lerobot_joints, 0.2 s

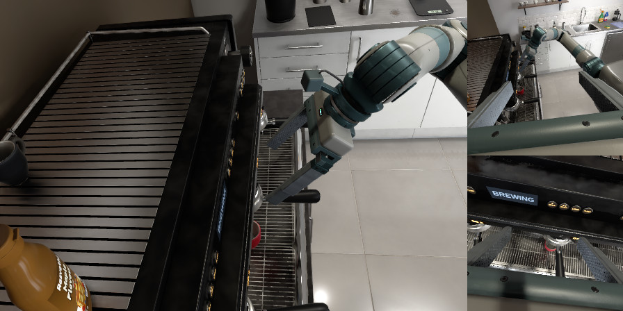R joints -16 98 48 128 -96 84 52, 519 -474 397, 64 -9 -76, -14 -99 0, 128. L joints 105 32 -40 82 -40 89 -18, 474 81 707, -24 -89 -39, -97 25 4, 128. Torso joints 882. Camera 561 -32 897, 5 -70 -71, -99 7 -13
{"right_j1.pos": -15.6, "right_j2.pos": 97.9, "right_j3.pos": 47.6, "right_j4.pos": 128.5, "right_j5.pos": -95.5, "right_j6.pos": 84.1, "right_j7.pos": 51.6, "right_grip.pos": 100, "left_j1.pos": 105.1, "left_j2.pos": 32.1, "left_j3.pos": -39.7, "left_j4.pos": 82.3, "left_j5.pos": -40.1, "left_j6.pos": 88.8, "left_j7.pos": -18.1, "left_grip.pos": 100, "t1.pos": 881.9}

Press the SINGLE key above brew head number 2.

{"right_j1.pos": -15.6, "right_j2.pos": 97.9, "right_j3.pos": 47.6, "right_j4.pos": 128.4, "right_j5.pos": -95.4, "right_j6.pos": 84.1, "right_j7.pos": 51.5, "right_grip.pos": 100, "left_j1.pos": 105.2, "left_j2.pos": 32.1, "left_j3.pos": -39.7, "left_j4.pos": 82.4, "left_j5.pos": -40.1, "left_j6.pos": 88.7, "left_j7.pos": -18.0, "left_grip.pos": 100, "t1.pos": 882.0}
